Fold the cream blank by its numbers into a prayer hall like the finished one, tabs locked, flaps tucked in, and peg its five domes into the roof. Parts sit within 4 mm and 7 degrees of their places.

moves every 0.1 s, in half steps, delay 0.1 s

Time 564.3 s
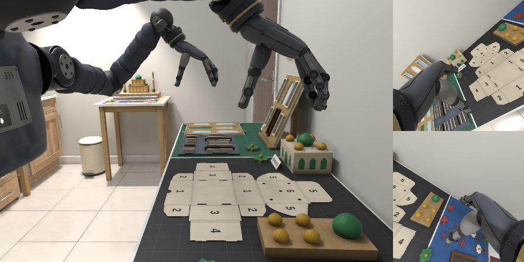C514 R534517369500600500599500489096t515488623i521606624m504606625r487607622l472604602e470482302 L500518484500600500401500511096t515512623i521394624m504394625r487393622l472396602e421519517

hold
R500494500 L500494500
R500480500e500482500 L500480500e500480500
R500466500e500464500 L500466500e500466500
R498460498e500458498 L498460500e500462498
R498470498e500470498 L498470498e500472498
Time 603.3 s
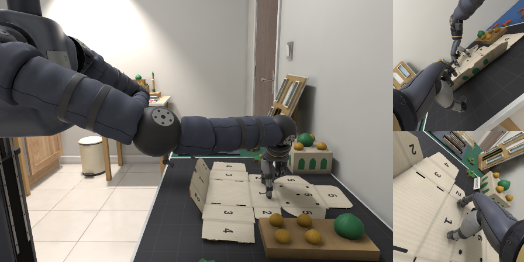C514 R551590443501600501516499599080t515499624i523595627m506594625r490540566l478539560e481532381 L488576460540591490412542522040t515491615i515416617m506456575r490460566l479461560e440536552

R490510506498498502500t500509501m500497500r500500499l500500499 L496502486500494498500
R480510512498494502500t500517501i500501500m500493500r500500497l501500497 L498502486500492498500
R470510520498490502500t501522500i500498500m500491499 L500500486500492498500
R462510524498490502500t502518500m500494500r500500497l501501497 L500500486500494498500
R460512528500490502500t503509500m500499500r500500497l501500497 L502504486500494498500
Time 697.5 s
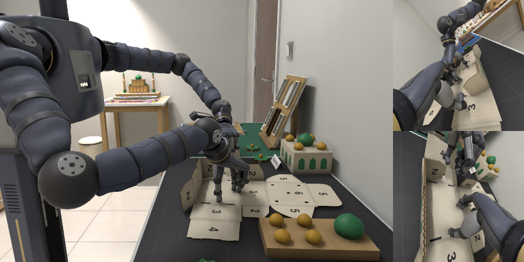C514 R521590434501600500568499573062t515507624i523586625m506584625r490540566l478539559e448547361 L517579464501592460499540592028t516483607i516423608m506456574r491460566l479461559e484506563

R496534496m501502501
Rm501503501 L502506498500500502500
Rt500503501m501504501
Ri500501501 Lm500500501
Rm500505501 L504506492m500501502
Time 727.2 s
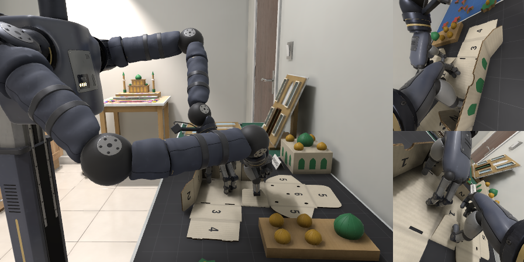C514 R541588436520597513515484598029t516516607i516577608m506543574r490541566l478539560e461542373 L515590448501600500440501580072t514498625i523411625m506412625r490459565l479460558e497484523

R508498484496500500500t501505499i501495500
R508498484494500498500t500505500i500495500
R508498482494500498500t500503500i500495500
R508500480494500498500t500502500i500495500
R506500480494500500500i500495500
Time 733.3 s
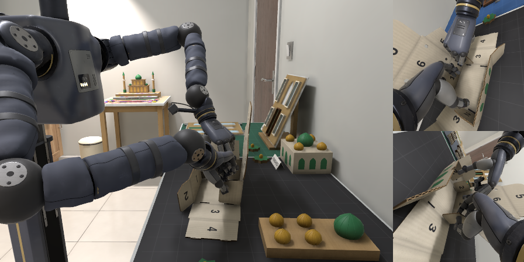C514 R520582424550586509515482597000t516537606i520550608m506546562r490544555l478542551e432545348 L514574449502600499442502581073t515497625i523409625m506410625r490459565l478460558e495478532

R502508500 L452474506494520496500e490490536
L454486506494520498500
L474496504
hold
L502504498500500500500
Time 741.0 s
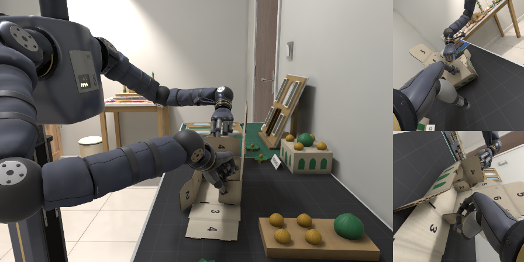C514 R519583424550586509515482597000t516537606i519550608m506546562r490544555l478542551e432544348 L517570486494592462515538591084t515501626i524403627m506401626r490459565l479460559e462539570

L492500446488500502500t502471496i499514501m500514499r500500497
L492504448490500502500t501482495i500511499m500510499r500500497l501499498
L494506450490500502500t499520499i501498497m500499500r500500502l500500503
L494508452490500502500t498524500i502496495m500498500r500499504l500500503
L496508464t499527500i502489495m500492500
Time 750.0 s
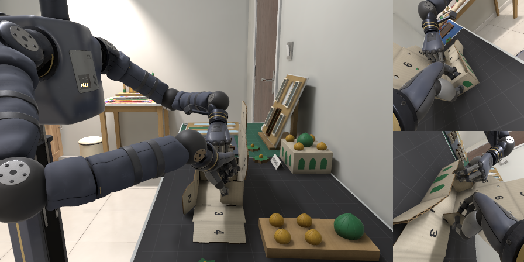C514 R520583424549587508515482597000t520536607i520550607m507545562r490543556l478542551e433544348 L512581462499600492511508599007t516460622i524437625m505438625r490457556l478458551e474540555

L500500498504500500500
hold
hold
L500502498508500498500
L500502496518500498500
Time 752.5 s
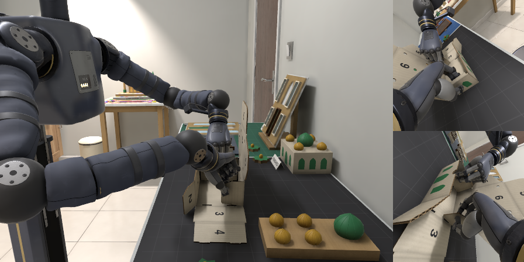C514 R521583424549587508515482597000t518536607i519550607m507545562r490543556l478542551e433545348 L512581462500600497511503599007t515460622i522438624m505439624r490457556l478458551e476539554

L500504500
L500508500
L500512498
L500512498
L498516500
L500518500
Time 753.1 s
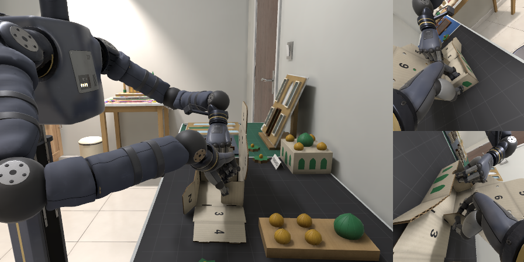C514 R520583424549587508515483597000t518536607i519550607m507545562r490543556l478542551e433544348 L512582462500600497511503599006t515460622i522439624m505439624r490457556l478458551e475539553

L500520500
hold
Lt505471484i499514495
L500518500
L498514500
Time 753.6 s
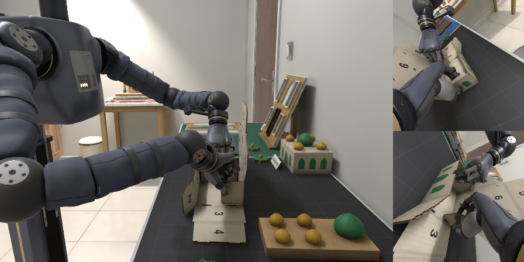C514 R520583424549587508515482597000t518536607i519550607m507545562r490543556l478542551e433545348 L512582462500600496511503599006t515460622i522439624m505439623r490457556l478458551e475539553

L498508498
L498504498
L498500498
hold
hold
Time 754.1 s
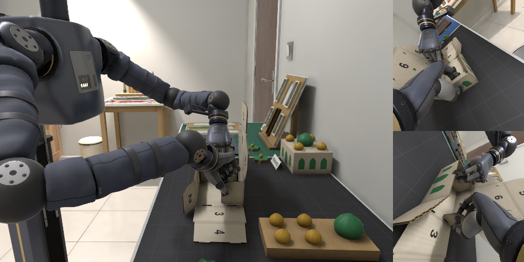C514 R521583424549587508515482597000t518536607i519550607m507545562r490543556l478542551e433545348 L512582462500600497511503599006t515459621i523438624m505439624r490457556l478458551e475539553

Rt499520486
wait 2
L500494500t502485494i499508498m500507497
L500488500t499500500i500501500m500501500
L500486500t500501500i500499500m500499500
L500488498t500502500i500498500m500498500
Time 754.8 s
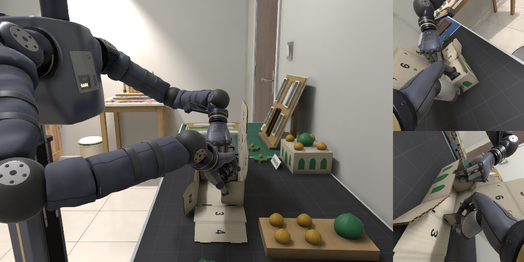C514 R521583424549587508515482597000t518536607i519550607m507545562r490543556l478542551e433544348 L512580462500600497511503599010t515462622i523437625m505438624r490457556l478458551e476539554

Rt498517490i504484486 L498496494500498500500t500501499i500497499m500497499
Rt498512492i503487489m500500499r500501499l500501499 L496504488500496500500t500506500i500495500m500495500r500501502l500501501
Rt497508495i502490492 L496510488500494500500t499508500i500494500m501494500r500504503l501502505
Rt499510494i502489491r500500499 L496510490500494500500t500497500i500499500m501500500r500503510l501502509
Rt500512493i502488490m500500501r500499500l500499500 Lt501478494i499510498m500509498r500501506l501501505
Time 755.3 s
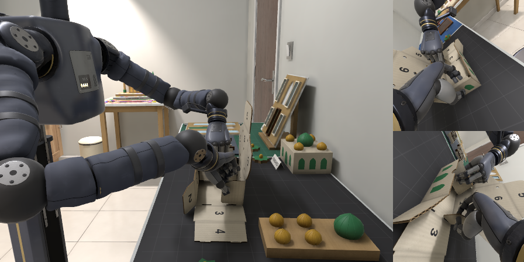C514 R521583424549587508515482597000t516536606i520550607m507545561r490544555l478543550e433544348 L511580460500600497508503600028t515473623i523430625m506431624r490460558l478460554e476539553

Rt500509495i502491493 L498502502t504462485i498518495m499517494r500498501l500499500
Rt501511494i502489492 L500502504t504462482i498518495m499517493r500500497l501500497
Rt502514493i503487490l501500501 L502500504t502470485i498514495m500514494r500500497l501499498
Rt502516491i503485488 Li499515495r500500497l501499498
Rt503518489i504484486 L502498504t502473486l500500498
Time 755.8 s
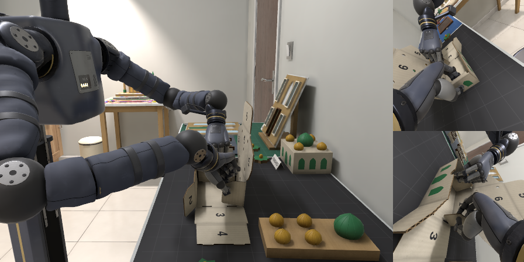C514 R521583423549587508515482597000t515535606i520550607m507545562r490543555l478542551e433544348 L511581461500600497507503600007t517460621i522438624m506439623r490460561l479460555e475540553

Rt503520488i504483485 Lm499514494r500499497l500500498
Rt503521486i504482484 Ll500500498
Rt504521486
Lt502472485r499499498l500499498
hold
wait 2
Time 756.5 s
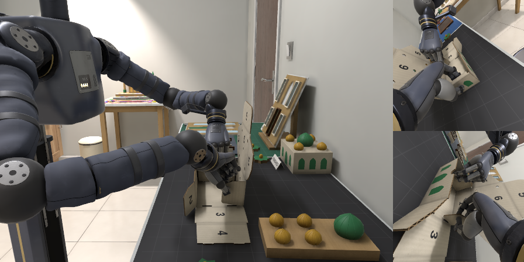C514 R521583423549587508515482597000t515535606i520549607m507545562r490543555l478542551e433544348 L511581461500600497507503600006t517460622i524438624m506439624r490458556l478459551e475539554

hold
L502500498508500498500
L500502496518500498500
L500502494522500498500
L502502494520500498500
L502502496512500498500
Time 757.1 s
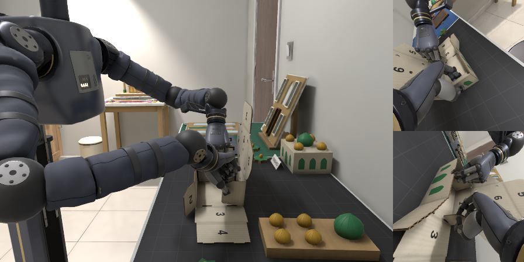C514 R521583423549587508515482597000t515536606i520549607m507545562r490543555l478542551e433544348 L511581461501600509507491599006t517460622i524439624m506440623r490458556l478459551e478538551

L500502498506500500500
hold
L500502500498500500500
Rt505522486i504483485 L500500502486500502500
L500498504472500502500t501472485i498512495r500499500
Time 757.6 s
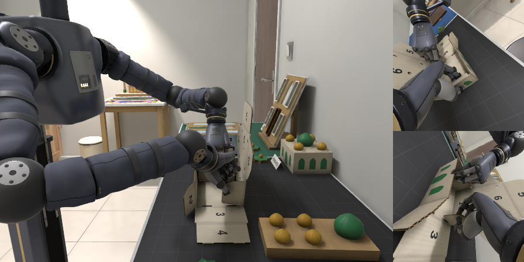C514 R521583423549587508515482597000t515536606i520549607m507545562r490543555l478542551e433544348 L511581461501599511507489599005t517460622i524440624m506440623r490458556l478459551e479537549

L502496506462500502500
L502494506464500502500
L502496504476500502500
Lt500474487m499513493
L502498496504500500500
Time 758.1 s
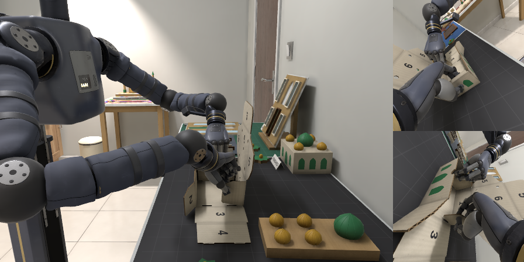C514 R521583424549587508515482597000t515536607i520549607m507545562r490543555l478542551e433544348 L511581462499599486507514599005t517459621i524439624m506440624r490457556l478459551e472542557

L502498494512500500500
L502500494516500498500
L502500496516498498500
hold
L500498498504500500500
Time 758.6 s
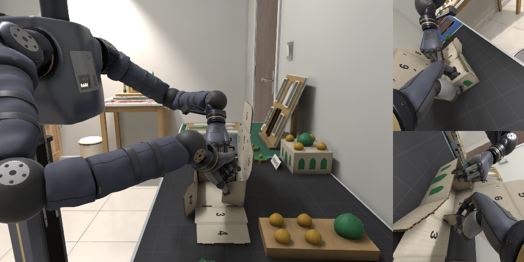C514 R521583423549587508515482597000t515536607i520549607m507545562r490543555l478542551e433544348 L511581462500600497507503600005t516459621i524439624m505440624r490457556l478459551e474540554

Rt506522485
hold
hold
L502500496508500498500
L502502494516500498500
L500502494520500498500
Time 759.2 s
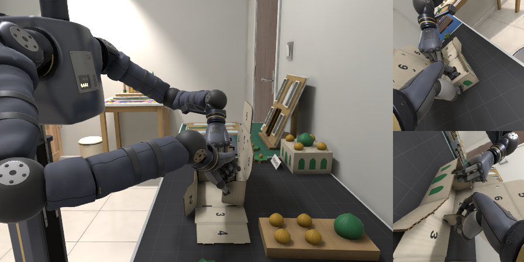C514 R521583423549587508515482597000t515536607i520549607m507545562r490543555l478542551e433544348 L511581462500600500507500600005t516459622i524439624m505440624r490457556l478459551e476539553

L500500494520500498500
L500500496514500500500
hold
hold
Ri504483486 L502500500498500500500
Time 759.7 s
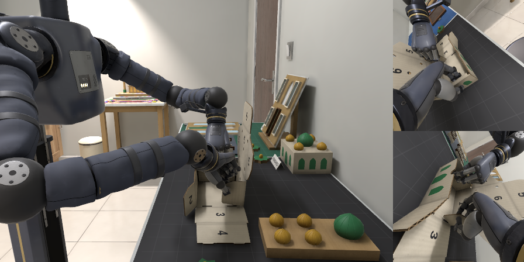C514 R521583423549587508515482597000t515536607i520549607m507545562r490543555l478542551e433544348 L511581461501599513507487599005t516460622i524440623m505441623r490457556l478459551e479537549

L502498502484500500500
L500496504470500502500e474510536
L500496506464500502500t501470485i497515495m500515493
Rt507522484 L502494506464500502500
L502496504476500502500t500472486i497516494m500516492
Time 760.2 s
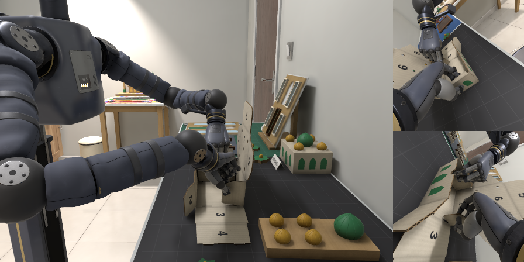C514 R521583423549587508515482597000t515536607i520549607m507545562r490543555l478542551e433544348 L511581462500600496507504600004t516459622i524439624m506440623r490457556l478459551e475539555

hold
L502500496504500500500i498517493m498518490
L502500494512500498500
L500500494516500498500
L502500494516500498500
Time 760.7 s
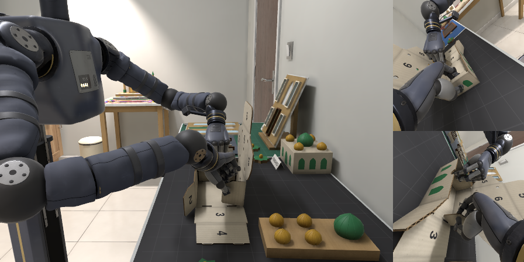C514 R521583423549587508515482597000t516536607i520549607m507545562r490543555l478542551e433544348 L511581462499599490507510599004t515458622i523439624m503440624r490457556l478459551e473540556

hold
L502498498
hold
hold
L502504498t500477489i499511496m503513493
L502508498t499482492i499509496m503511494
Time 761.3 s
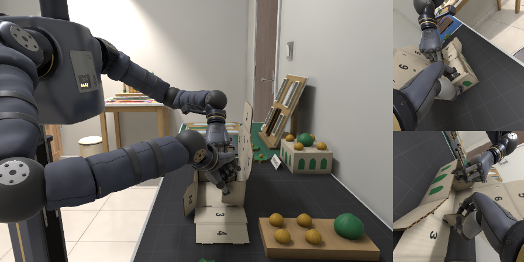C514 R521583423549587508515482597000t516536607i520549607m507545562r490543555l478542551e433544348 L511581462500600497507503600004t515459622i523440624m502441624r490457556l478459551e475539554

L500512498t499486494i499508497m502509495
L500518498t498488495i499506497m500508496
L500522500t497489496i499505498m500506497
L500524500t497490496i499503499m500505498
L500528502t498490497i500502500m500503499
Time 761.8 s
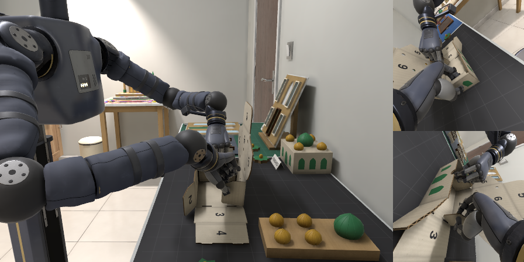C514 R521583423550587508515482597000t516536607i520549607m507545562r490543555l478542551e433544348 L511582461501600496507504600005t515461623i523441623m506442623r490457556l478459551e475539554

Rt507523484i504484487 L498532502t502488496i500502500m500502500
L498536502t502488496
L498538504t502488496i500501500m500501500
L498538504
hold
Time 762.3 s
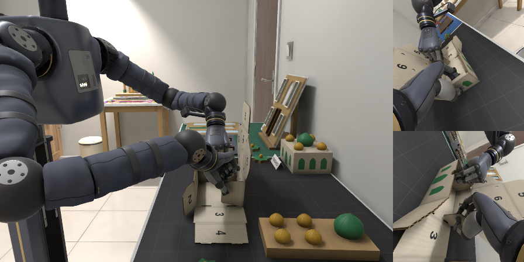C514 R520583423550586508515482597000t516536607i519550608m507545562r490543555l478542551e433544348 L511583461503600496507504600006t515463623i523442624m506443623r490456555l478459551e475540554

Lt501488496
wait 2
R504502500
hold
R504502500500500500500
hold
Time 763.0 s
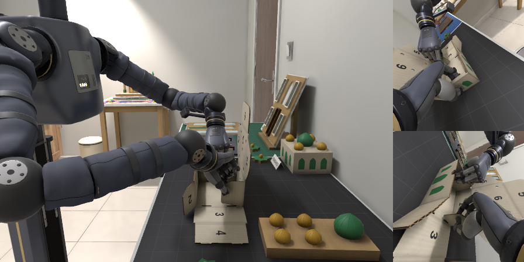C514 R520583423550586508515482597000t516536607i519550608m507545562r490543555l478542551e433544348 L512583461503600496508503600006t515463623i523442624m506443623r490457554l478459550e475540554

hold
R504504500
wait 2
R504502500
Rt506519487i503486490 Lt502485495i499501499m500502499
Rt502508496i501494497 Lt503474489i499507497m499507497r500501502l500500501
Rt500499500i500501500 L498530504t505465481i498512495m499512494
Rt500498500i500502501 Lt505465481
Rt500496500i499503501 Lt505464481i498512495m500512494r500500501
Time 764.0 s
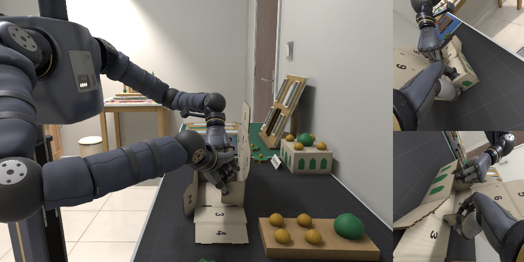C514 R520583423550586508515482597000t516535607i519550608m507545562r490543555l478542551e433544348 L511583461503600496508503600004t515463623i523443623m506444622r490457555l478459551e475540553

Rt500496500i499504500
R504500500t500491500i498514499m500499505r500499502l500499501 L498530504502498508500
R500488502t500488500i498519499m500500505r500498506l501498505
R496474502t500491501m500500506r500499504l500498504
R494466502t500497500m500500506r500499507l501498504
